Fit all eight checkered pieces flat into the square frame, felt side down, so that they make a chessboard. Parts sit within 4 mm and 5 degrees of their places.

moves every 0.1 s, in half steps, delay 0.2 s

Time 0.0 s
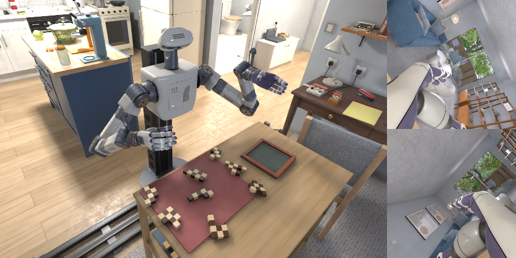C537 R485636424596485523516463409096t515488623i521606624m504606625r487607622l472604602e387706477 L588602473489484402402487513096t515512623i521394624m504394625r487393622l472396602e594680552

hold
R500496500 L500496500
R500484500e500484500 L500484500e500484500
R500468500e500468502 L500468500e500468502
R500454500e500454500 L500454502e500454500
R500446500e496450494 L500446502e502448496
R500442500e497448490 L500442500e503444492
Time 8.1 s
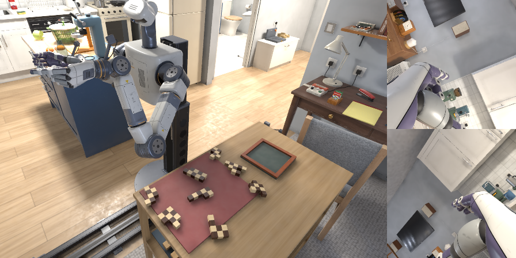C537 R332607519530485406410463477096t515488623i521606624m504606625r487607622l472604602e376677620 L394568413404475490492492599072t515512623i515394624m506457574r490460566l478461560e464654422

L582488443501452518500e464528534
L594496442503448518500e462528538
L606510441507444516500e461530542
L616524443511438513500e459530547
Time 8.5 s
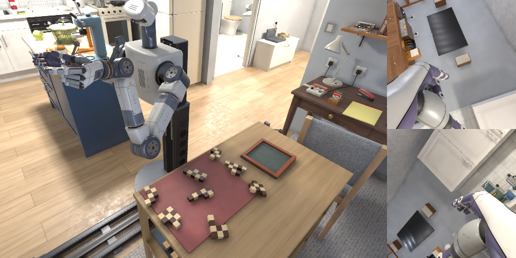C537 R332607519530485406410463477096t515488623i521606624m504606625r487607622l472604602e376677620 L410563400416462461462491592072t515512623i515394624m506457574r490460566l478461560e456660429

L621540450517434511500e459528549
L627556460524434508500e458528553
L632572470528432506500e460526556
L633584482534432502500e462524558
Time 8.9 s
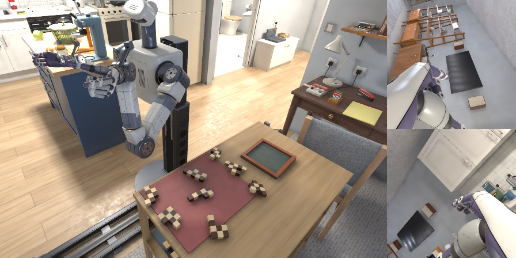C537 R332606519530485406410463477096t515488623i521606624m504606625r487607622l472604602e376677620 L432567390439460432432482571072t515512623i515394624m506457574r490460566l478461560e450664436

L631600494540430499500e464524558
L628614506548432497500e468520556
L625636514560432496500e474520554
L621668514576434499500e485520549
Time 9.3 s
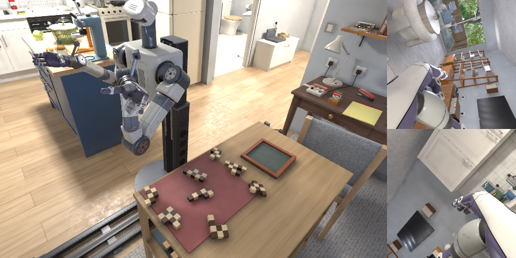C537 R332607519530485406410463477096t515488623i521606624m504606625r487607622l472604602e376677620 L463587385483482403408469522072t515512623i515394624m506457574r490460566l478461560e441671450

L604690507586444505500e500522536
L586694507585452511500e511522523
L573682519579458515500e515520515
L562664536573462517500e515518513
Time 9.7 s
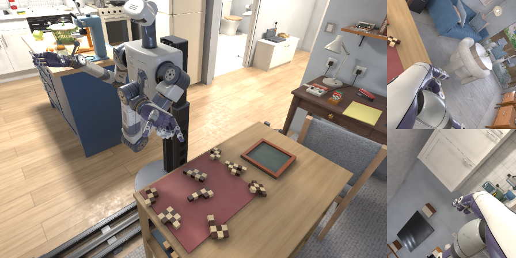C537 R332607519530485406410463477096t515488623i521606624m504606625r487607622l472604602e376677620 L488623388523533408410472467072t515512623i515394624m506457574r490460566l478461560e441676458

L551640547563466516500e513516511
L541618551555470514500e511514511
L533598550547474513500e511512509
L525574544537478510500
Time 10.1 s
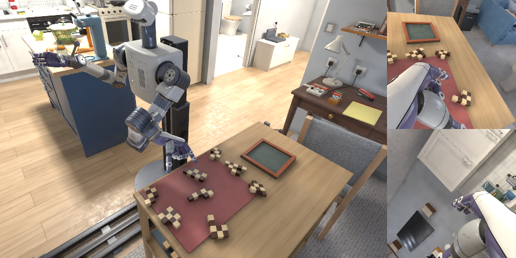C537 R332607519530485406410463477096t515488623i521606624m504606625r487607622l472604602e376677620 L500656396537573442425486435072t515512623i515394624m506457574r490460566l478461560e444680461

L518554535528482508500
L510536525520488505500
L505520514510494505500
L502508506504498502500
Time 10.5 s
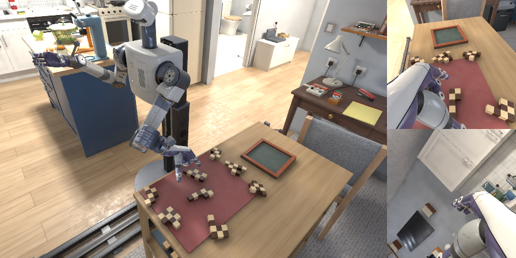C537 R332607519530485406410463477096t515488623i521606624m504606625r487607622l472604602e376677620 L505671406538586467436498423072t515512623i515394624m506457574r490460566l478461560e445681462

hold
hold
L506504492502506502500t500498501i500502501e512506497
L515512485504514506500t500490502i500510502e526512496
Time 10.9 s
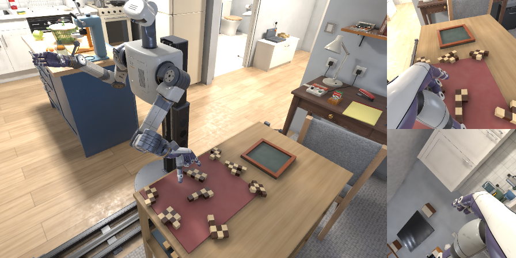C537 R332607519530485406410463477096t515488623i521606624m504606625r487607622l472604602e376677620 L505673407537588470437500422072t515512623i515394624m506457574r490460566l478461560e445681462

L523520477505522510500t500488503i500512503m500500499r500500499l501500499e541518493
L530526472507528512500t500495501i500502500m501500500l501500500e547520491
L534530466509534513500t500499499i500496498m500500501e545518489
L538532462509534513500t500501499m500500501e521504485
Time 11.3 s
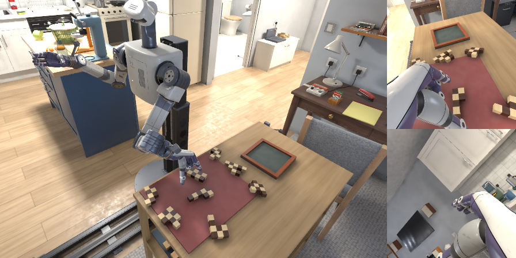C537 R332607519530485406410463477096t515488623i521606624m504606625r487607622l472604602e377677620 L508676404530590469429499429055t515503625i515408628m506457574r490460566l479461559e452684461

L541534457509536513500e505494480
L543536453509536513500t500498499e514494477
L547540449511536511500
L554542443511534509500t500491501i500501500m500500499
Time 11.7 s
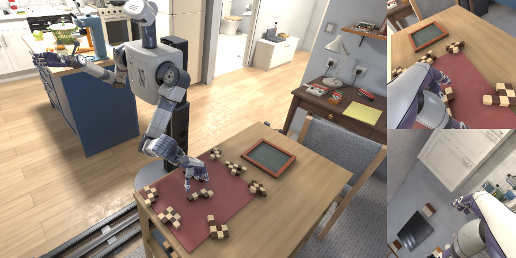C537 R332607519530485406410463477096t515488623i521606624m504606625r487607622l472604602e376677620 L515683396513594470414496449056t515503625i515407627m506457575r490460566l479461559e456684457

L560548436511534509500t501473500i501521501m500500497r500500498l500500498
L562552432512530507500t500502500i500495498m500500499r500500501l500500501
L560556434510526505500i499487497m500500501r500500501l500500501
L554556441508520505500t499509499i499490497r500500501l500500501
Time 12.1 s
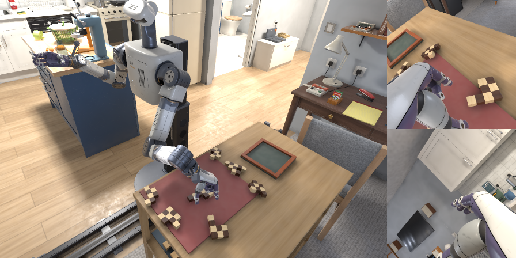C537 R332607519530485406410463477096t515488623i521606624m504606625r487607622l472604602e376677620 L526692384500597477405493470031t516485625i516422629m506456573r490460565l479461558e467684450

L539550456504514502500t501482499i501517497m500500498r500500498l500500498
L524542473502508502500t502462496i503538494m500500497r500500497
L511526487t500509499i500489498m500500501r500500501l500500501
Lt499523500r500500502
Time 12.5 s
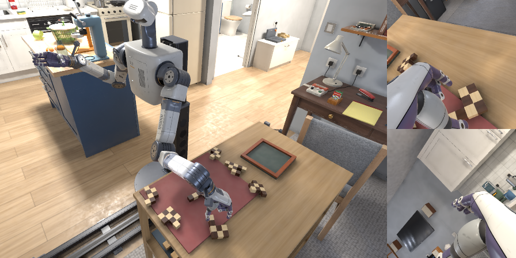C537 R332607518530485406410463477096t515488623i521606624m504606625r487607622l472604602e376677620 L535703374495598483402492482031t516485625i516423626m506456573r490460565l479461559e474683446

L500502500i498474500m500500502l500500501
hold
hold
L500502500492500497500t500503500i500498500
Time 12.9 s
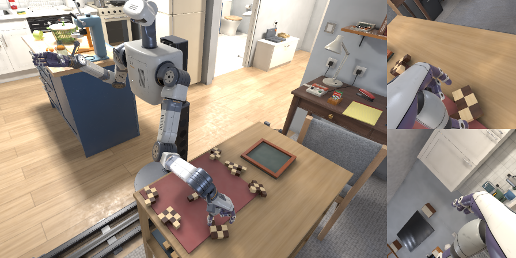C537 R332607519530485406410463477096t515488623i521606624m504606625r487607622l472604602e376677620 L536705373494598483402491482053t515499625i515406625m506457574r490460566l478461560e475683446

L500506502484498497500t500502500
L498512504478498497500
L498514504474498496500
L498518504472498494500
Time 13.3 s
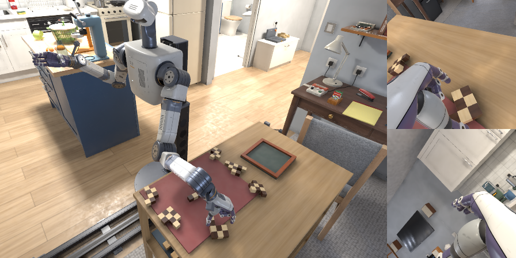C537 R332607519530485406410463477096t515488623i521606624m504606625r487607622l472604602e376677620 L536706373496597476402491482057t515503624i515404625m506457574r490460566l478461560e473685449

L500522504472496494500e491524550
L498526502476498496500
L500530502482498497500
L500532502
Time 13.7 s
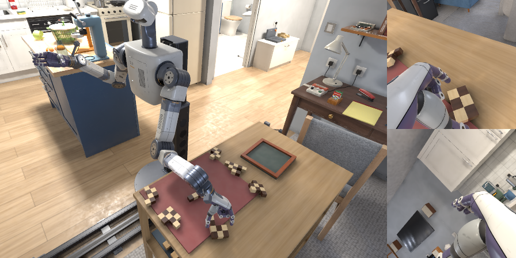C537 R332607519530485406410463477096t515488623i521606624m504606625r487607622l472604602e376677620 L536709373500591458402492482057t515503624i515404625m506457574r490460566l478461560e471690459

L498530500
L500516500
L500506500
hold
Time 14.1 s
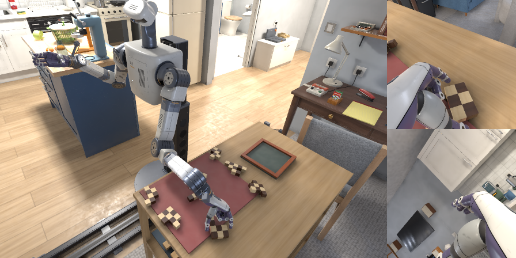C537 R332607519530485406410463477096t515488623i521606624m504606625r487607622l472604602e376677620 L536715373501588453402492482057t515503624i515404625m506457574r490460566l478461560e470691462

hold
Lt500488500i500512500
hold
Lt500499500i500501500
Lt500490500i501510500m500500499r500500498l501500499
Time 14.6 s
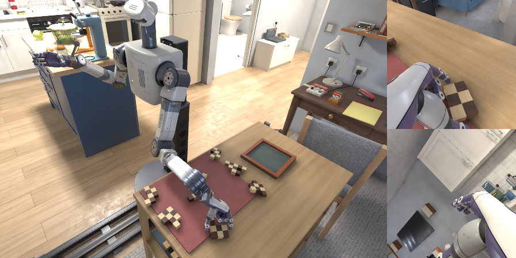C537 R332607519530485406410463477096t515488623i521606624m504606625r487607622l472604602e376677620 L536715373501588453402492482047t515496625i515411626m506457574r490460566l478461560e470691462

Lt502470496i503530496m500500497r500500497l501500497
Lt503453489i504545488r500500497
Lt504453488i505545487m500500497r500500497l501500497
Lt503456488i506543488m500500497r500500497
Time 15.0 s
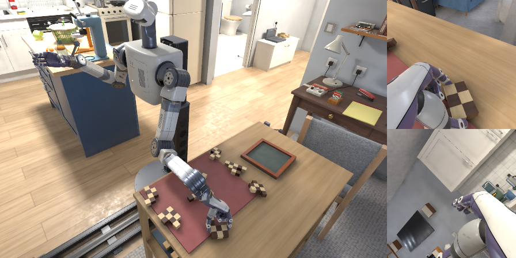C537 R332607519530485406410463477096t515488623i521606624m504606625r487607622l472604602e376677620 L536715373501588453402492482041t515492625i515415626m506456572r490460564l479461558e470691462

L500492500t503462492i501538491m500500497r500500497l501499498
L500476500t508469494i492533493m500500497r500500497l500500498
L505458508t508476497i498525496m500500497l500500498
L517444523498500500500t505483498i498518498m500500497r500499497l500500498
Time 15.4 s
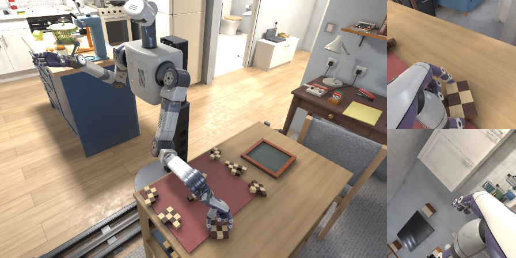C537 R332607519530485406410463477096t515488623i521606624m504606625r487607622l472604602e376677620 L536714373501588453402492482040t513491625i518415626m506456569r490460560l479460555e470690461

L535448546498498500500t501487499i499513499m500500497l500499498
L554466570498496500500t499490500i501509500m500500497
L565480586500494500500t498491500i501508500m500499498r499499499l500499499e526518540
L568488593500492498500t499486499i501513499e529520544
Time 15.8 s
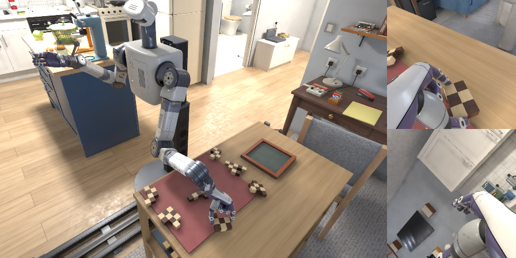C537 R331607519530485406410463477096t515488623i521606624m504606625r487607622l472604602e376677620 L541705379502588452402492481042t518493624i514415625m506456565r491459557l479460552e471691463

L570492593498490498500t500477498i502521498m500499500r499498500l500499500e527518544
L568494595498490498500t502467494i504532494e525516544
L566494592498490498500t502468495i504531495r500499499e525514542
L568496595498488498500t502470495i503529495e525512542
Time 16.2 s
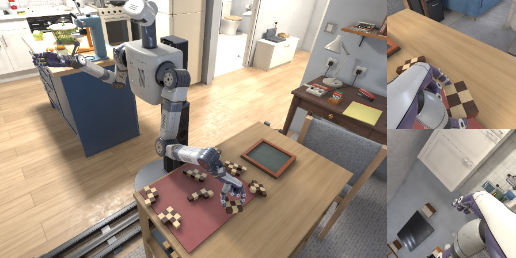C537 R332607519530485406410463477096t515488623i521606624m504606625r487607622l472604602e376677620 L555702398505587452403492476042t516492624i514415625m506455563r490458557l478459552e477695472

L568498593498486498500t501474496i502526496l500500499e526510540
L570498593498484496500t501477497i501523497m500500499e526508540
L568500593498482496500t501480498i501520498e524506538
L566500592498482496500t501483499i501517499e524506536
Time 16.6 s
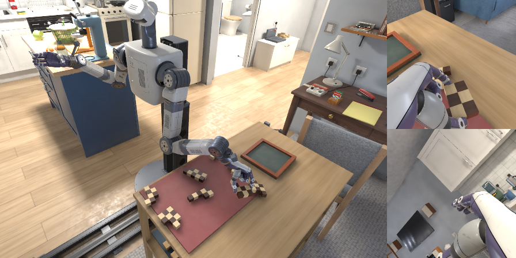C537 R332607519530485406410463477096t515488623i521606624m504606625r487607622l472604602e376677620 L568702417510587451406493468042t516492624i515415625m506455563r490458556l478459551e482697480

L566502592498482496500t500485499i501515499r500499500e524504534
L568504593498480496500t500486499i501514499e524504532
L568504593498478494500t500482499i501517499e522502529
L566506592498476494500t501481499i502519499e522500527
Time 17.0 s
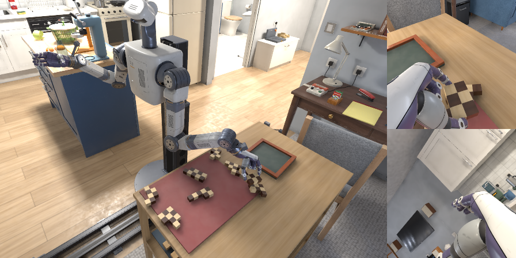C537 R332607519530485406410463477096t515488623i521606624m504606625r487607622l472604602e376677620 L582702436519585451410495457042t516492624i515415625m506455562r490457556l478459551e487698487

L564506592498476494500t501480498i502520498
L564508588496476494500t501478498i502522498
L561510582498476494500t501475497i502525497
L553514574498478494500
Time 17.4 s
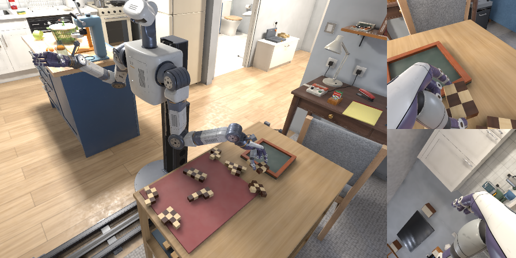C537 R332607519530485406410463477096t515488623i521606624m504606625r487607622l472604602e376677620 L596703455530584454418498443042t515492624i515415625m506455562r490457556l478459551e491698492

L542516559498480494500
L529520542500484496500i502524497
L516518525500490498500
hold
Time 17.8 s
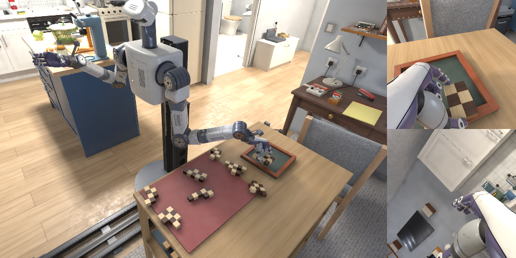C537 R332607519530485406410463477096t515488623i521606624m504606625r487607622l472604602e376677620 L605705468538582457426499432042t515492624i515415625m506455562r490457556l478459551e494698494

Lt502477497i502523497
hold
hold
L500510498502498500500t501479498i501521498
L500520496504500502500t501480498i501519498
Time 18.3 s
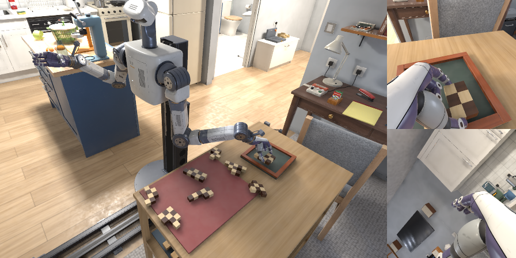C537 R332607519530485406410463477096t515488623i521606624m504606625r487607622l472604602e376677620 L608708471541582459429500429042t515492624i515415625m506455562r490457556l478459551e494698494

L500522496502500502500t501481499i502518499
L500514498t501482499i502517499
L500510500
L498508500t501478498i501522498
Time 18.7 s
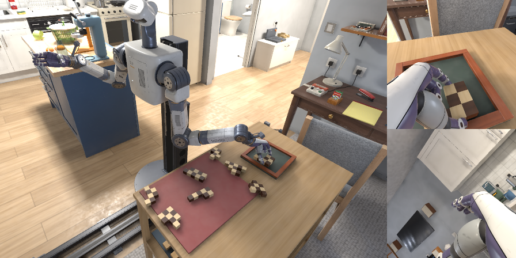C537 R332607519530485406410463477096t515488623i521606624m504606625r487607622l472604602e376677620 L608711471540583460429501429042t515492624i515415625m506455562r490457556l478459551e494698493

L498506500t501475497i502524497
Li502525497
Li502524497
Lt502476497i502523497
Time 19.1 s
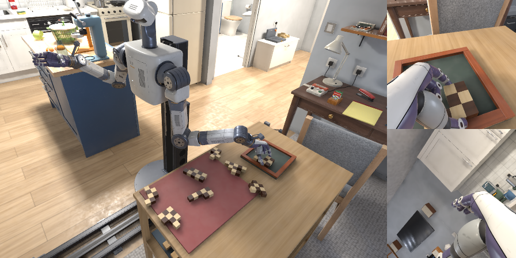C537 R332607519530485406410463477096t515488623i521606624m504606625r487607622l472604602e376677620 L607712471540582460430500429042t515492624i515415625m506455562r490457556l478459551e493698493

hold
Lt501488500i501512500
Lt499500500i499500500
Lt500502500i500498500
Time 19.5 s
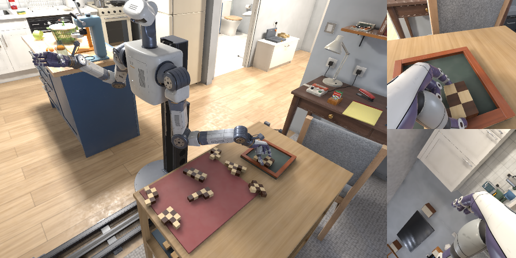C537 R332607519530485406410463477096t515488623i521606624m504606625r487607622l472604602e376677620 L607713471540582460430500429042t515492624i515415625m506455562r490457556l478459551e493698493

Lt500504500i500496500
Lt500505500i500495500m500501503r500501502l500501501
Lt500504500i500496500m500501507r500502505l501502505
Lm500501508r500501504l501501504
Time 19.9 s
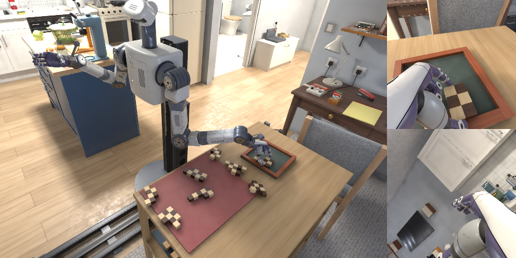C537 R332607519530485406410463477096t515488623i521606624m504606625r487607622l472604602e376677620 L607712471540582460430500429049t515496624i515410626m506456563r490457557l478459551e493698493

Lm500500506r500503504
Lm500500505r500502504l500501504
hold
L500492500r500500502l500500504e506500506
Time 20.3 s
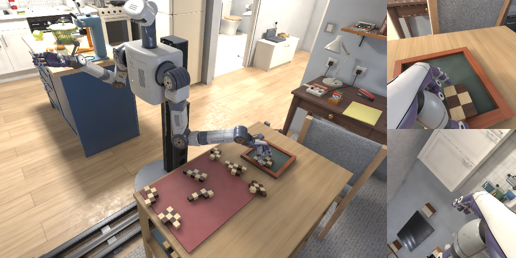C537 R332607519530485406410463477096t515488623i521606624m504606625r487607622l472604602e376677620 L607712471540582460430500429051t515498624i515408625m506457571r490460562l478460555e493698493

L500478500r500500502l501500502
L488460501500496500500
L470444506500490500500r500499501
L441446512502482502500
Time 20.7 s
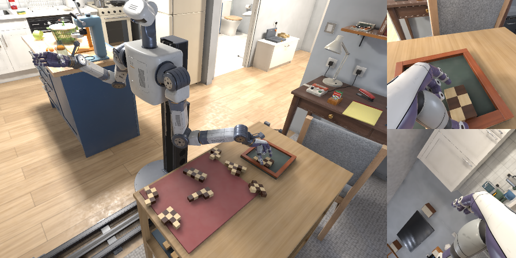C537 R332607519530485406410463477096t515488623i521606624m504606625r487607622l472604602e376677620 L607708471541582461430500428051t515498624i515408625m506457574r490461565l479461560e494698493

L413456520504472502500
L398472522504464502500e410494432
L405484520502460502500e409486420
L415492517502458504500e423480427
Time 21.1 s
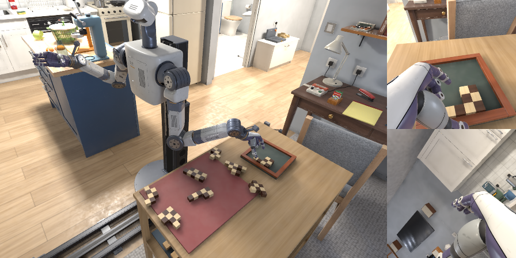C537 R332607519530485406410463477096t515488623i521606624m504606625r487607622l472604602e376677620 L594700474545583468441501419051t515498624i515408625m506457574r490460566l479461560e487698489

L425498517504456504500e437480444
L431500516504456504500
L437500514502458504500
L441500510502458504500
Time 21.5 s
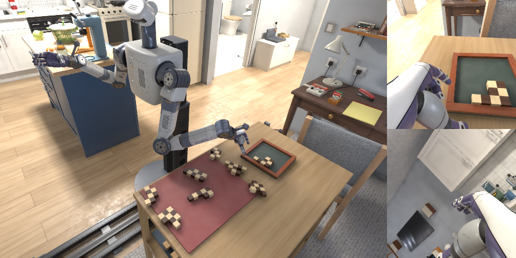C537 R332607519530485406410463477096t515488623i521606624m504606625r487607622l472604602e376677620 L576698478551585485470501405051t515498624i515408625m506457574r490460566l479461560e469694472

L445502511502458504500
L449502509502458504500
L451504509502458504500e486480461
L455504507502458504500e489474451
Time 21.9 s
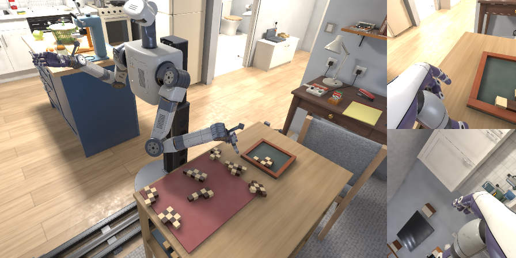C537 R332607519530485406410463477096t515488623i521606624m504606625r487607622l472604602e376677620 L564698481551586500499501400051t515498624i515408625m506457574r490460566l479461560e462689463

L455506509500458506500e490464433
L457504507500458506500e493454421
L459506507500458504500e497452424
L463506508500458504500e505450426
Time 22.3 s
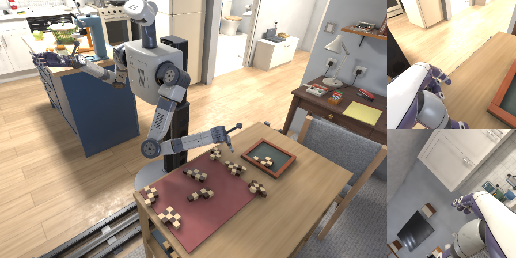C537 R332607519530485406410463477096t515488623i521606624m504606625r487607622l472604602e376677620 L555699483546588515528502404051t515498624i515408625m506457574r490460566l479461560e460682451

L463508508500458504500e511448429
L465510508500458504500e518458443
L467512508500458504500e522474463
L472514506498460504500
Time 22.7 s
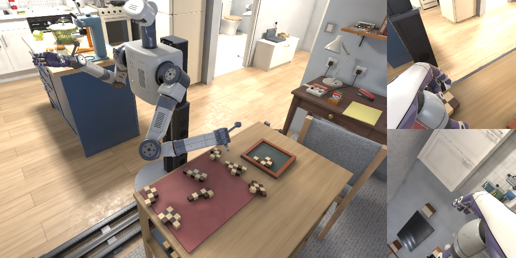C537 R332607519530485406410463477096t515488623i521606624m504606625r487607622l472604602e376677620 L548700485539589525551502414051t515498624i515408625m506457574r490460566l479461560e461675440

L474516504498460504500
L480518505498466504500
L488518503498472502500
L496514502498482502500
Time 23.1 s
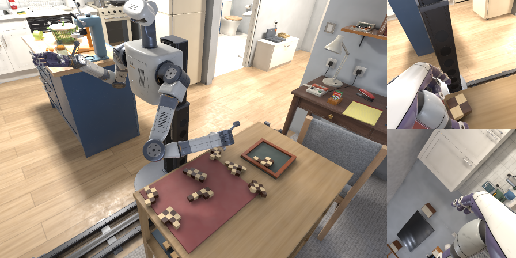C537 R332607519530485406410463477096t515488623i521606624m504606625r487607622l472604602e377677620 L541704487527590535575503434051t515499624i515408625m506457574r490460566l479461560e467670432

hold
hold
hold
L500524500t500495500i500505500
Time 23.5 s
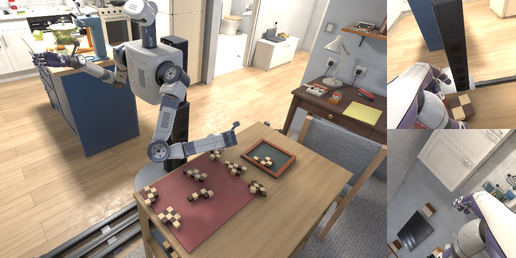C537 R332607519530485406410463477096t515488623i521606624m504606625r487607622l472604602e377677620 L541706487524590536580503440051t515498624i515408625m506457574r490460566l479461560e470669431

L500548500
L500554500t500495500i500505500
L500542500500502498500t500496500i500504500
L500524500t501489500i501511500m500500499r500500499l500500499
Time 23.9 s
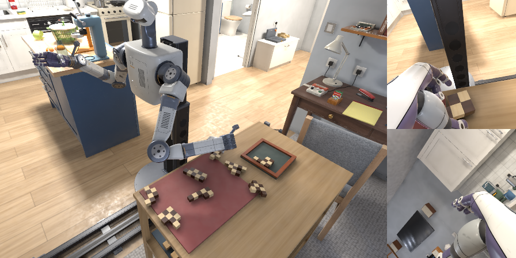C537 R332607519530485406410463477096t515488623i521606624m504606625r487607622l472604602e377677620 L541713487524590536580503440044t515494624i515413625m506457574r490460566l479461560e470671433

Lt500498500i500502500m500500501r500500501l500499500
Lt500501500m500500501r500500501l500499500
Ll500500501
Li500498500
